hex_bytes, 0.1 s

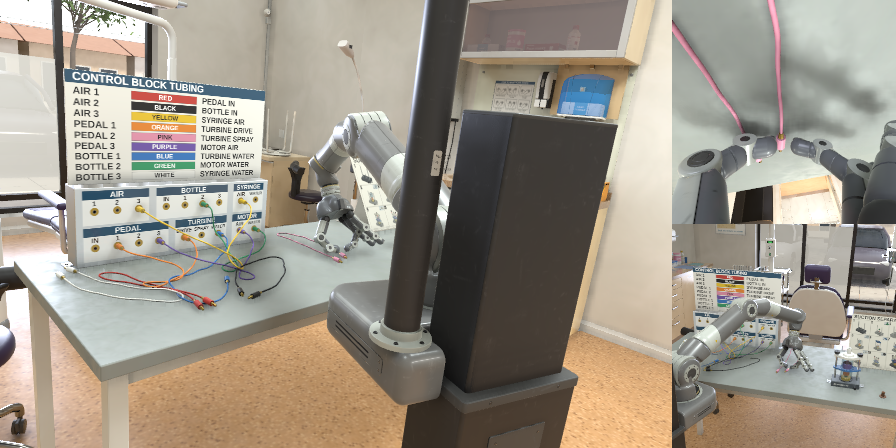R 60 426 1410, 28 90 -33, 89 -11 45, 15, tips 0 -20 158, 30 125 157, 0 18 161, -30 122 159. Base. Camera 1283, 2 24 97, 100 -10 0

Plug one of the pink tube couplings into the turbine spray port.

8107F9829800800800E6D800800800800800800800800800800800800800800800
